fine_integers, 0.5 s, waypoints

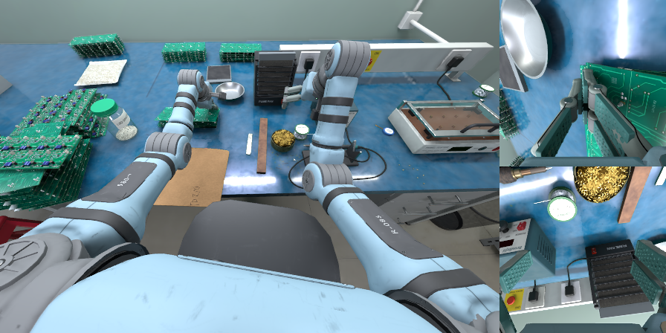R 575 -98 162, 53 10 -84, -1 99 11, 120. L 678 263 45, 58 3 -81, -81 -4 -58, 0. Camera 88 10 514, 54 8 -84, 15 -99 0
57539,-9776,16191,260,25818,1495,11994,67783,26335,4538,-19049,18172,-5831,0

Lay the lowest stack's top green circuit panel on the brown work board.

57613,-9722,16041,260,25823,1483,12000,62842,25582,6538,-18818,20507,-4704,4000
